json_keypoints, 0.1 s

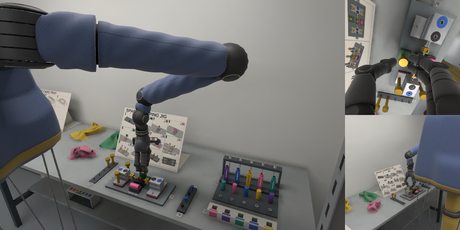R 505 -250 888, -1 0 -100, -98 -21 1, 28, tips 0 -26 177, 15 24 178, -15 24 178. Base. Camera -276 -783 1543, 83 40 -38, 42 -91 -3
{"arm": {"points": [506.2, -249.8, 1007.9, 528.5, -244.9, 887.7, 482.0, -255.1, 888.1], "thumb": [0.0, -26.0, 176.7], "index": [15.2, 24.0, 177.8], "middle": [-15.2, 24.2, 177.9]}, "base": [0.0, 0.0, 0.000]}

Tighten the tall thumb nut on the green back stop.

{"arm": {"points": [505.4, -248.3, 1008.0, 523.4, -234.2, 887.8, 485.8, -263.3, 888.1], "thumb": [0.0, -25.6, 176.3], "index": [15.2, 23.3, 177.7], "middle": [-15.2, 24.3, 177.8]}}
